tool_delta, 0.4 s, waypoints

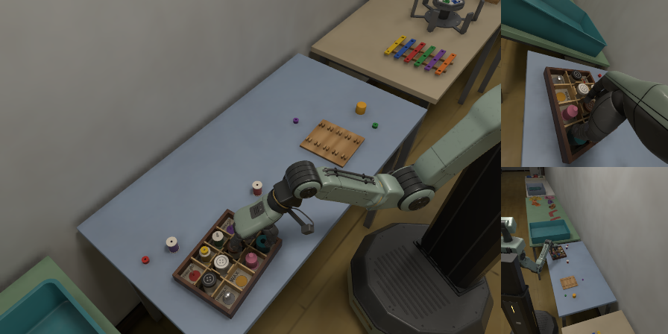R -26 943 509, -1 100 0, -98 -1 -18, 37, tips 20 18 148, 19 96 149, 8 52 86, -13 49 75. Base. Camera 1025, -3 77 64, 100 4 0

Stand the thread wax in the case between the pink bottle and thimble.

R385387497501500515497t500502500i500496500m499501503r500499505 B500500500
